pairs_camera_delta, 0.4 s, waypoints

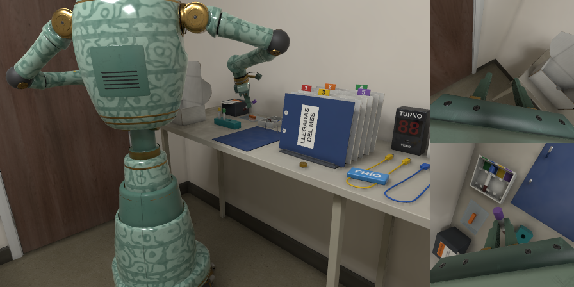R 165 -192 1566, 31 81 49, -12 55 -83, 11. L -534 -253 1693, 32 29 90, 95 -13 -29, 45. Base. Camera 437, -5 -95 -32

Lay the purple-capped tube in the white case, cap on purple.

R: position x=+66 y=+27 z=+8 rotation rx=+2.7 ry=+13.5 rz=+35.9 grip=-11 | L: position x=+0 y=+0 z=+0 | base forward=+0 left=+0 turn_left=+0.0
